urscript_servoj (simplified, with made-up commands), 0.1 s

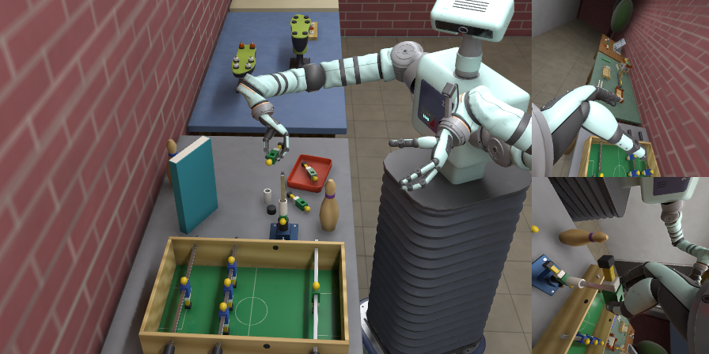R joints 68 41 -39 72 144 -99 -83, 543 -82 272, 40 48 -78, -77 64 0, 18, tips 12 22 104, 20 53 106, 6 53 105. L joints -4 107 43 123 -140 89 -50, 441 385 534, 91 -33 -27, -25 -93 29, 81, tips 13 10 103, 18 -89 104, 3 -89 105. Torso joints 339. Base. Camera 958 1154 1185, -24 -76 -60, -95 32 -3
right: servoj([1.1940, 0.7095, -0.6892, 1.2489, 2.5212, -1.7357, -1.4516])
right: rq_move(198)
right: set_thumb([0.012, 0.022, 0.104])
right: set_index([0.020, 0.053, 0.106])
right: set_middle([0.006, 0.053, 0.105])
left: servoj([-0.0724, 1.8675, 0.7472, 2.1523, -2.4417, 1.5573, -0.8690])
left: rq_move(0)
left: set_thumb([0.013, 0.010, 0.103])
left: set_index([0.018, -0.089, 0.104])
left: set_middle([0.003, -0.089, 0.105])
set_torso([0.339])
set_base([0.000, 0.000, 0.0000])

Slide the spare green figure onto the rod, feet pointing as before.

right: servoj([1.2860, 0.6276, -0.7184, 1.1352, 2.6278, -1.8724, -1.4757])
right: rq_move(246)
right: set_thumb([0.013, 0.034, 0.102])
right: set_index([0.020, 0.048, 0.104])
right: set_middle([0.005, 0.047, 0.103])
left: servoj([-0.0720, 1.8659, 0.7479, 2.1526, -2.4415, 1.5576, -0.8705])
set_base([0.000, 0.000, -0.0002])
